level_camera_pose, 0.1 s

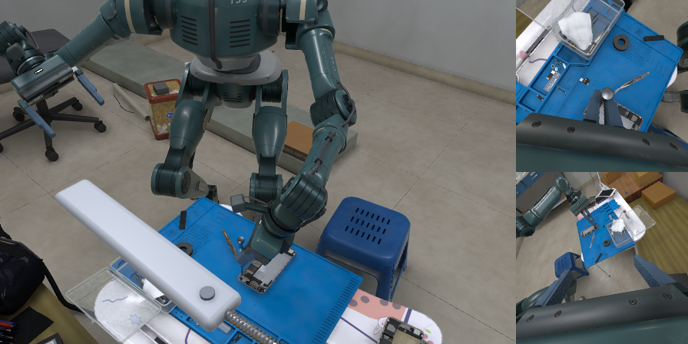R -378 441 753, 67 60 -43, -67 24 -70, 110. L -16 630 537, -47 87 13, 28 0 96, 9. Camera 1196, 1 61 79, 100 -2 0
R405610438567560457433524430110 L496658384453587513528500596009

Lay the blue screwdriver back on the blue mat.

L496656385451587506513500599000
